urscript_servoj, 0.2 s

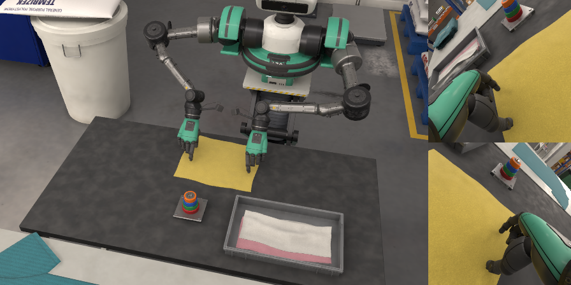R joints 71 82 -92 129 35 -52 68, 423 -268 22, -2 1 -100, 100 0 -2, 41, tips 15 8 125, 15 85 125, 7 44 75, -10 40 66, -21 39 60. L joints 81 22 -100 110 35 -83 96, 436 -36 25, -1 0 -100, -100 1 1, 41, tips 15 -9 125, 14 -85 126, 7 -43 74, -10 -40 66, -21 -39 59. Torso joints 261. Base. Camera 1622 97 1193, -72 -17 -67, -24 97 1
servoj([1.2430, 1.4288, -1.6074, 2.2557, 0.6114, -0.9116, 1.1811]) # right
rq_move(145) # right
set_thumb([0.015, 0.008, 0.125]) # right
set_index([0.015, 0.085, 0.125]) # right
set_middle([0.007, 0.044, 0.075]) # right
set_ring([-0.010, 0.040, 0.066]) # right
set_little([-0.021, 0.039, 0.060]) # right
servoj([1.4123, 0.3827, -1.7375, 1.9251, 0.6027, -1.4492, 1.6714]) # left
rq_move(147) # left
set_thumb([0.015, -0.009, 0.125]) # left
set_index([0.014, -0.085, 0.126]) # left
set_middle([0.007, -0.043, 0.074]) # left
set_ring([-0.010, -0.040, 0.066]) # left
set_little([-0.021, -0.039, 0.059]) # left
set_torso([0.261])
set_base([0.000, 0.000, 0.0000])

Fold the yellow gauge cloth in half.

servoj([1.2218, 1.4146, -1.6195, 2.2353, 0.5728, -0.8927, 1.2049]) # right
rq_move(146) # right
set_index([0.014, 0.085, 0.125]) # right
set_ring([-0.010, 0.041, 0.065]) # right
set_little([-0.021, 0.039, 0.059]) # right
servoj([1.4083, 0.3739, -1.7682, 1.9094, 0.5812, -1.4304, 1.6963]) # left
rq_move(149) # left
set_index([0.014, -0.084, 0.126]) # left
set_middle([0.007, -0.043, 0.075]) # left
set_base([0.000, 0.000, -0.0001])
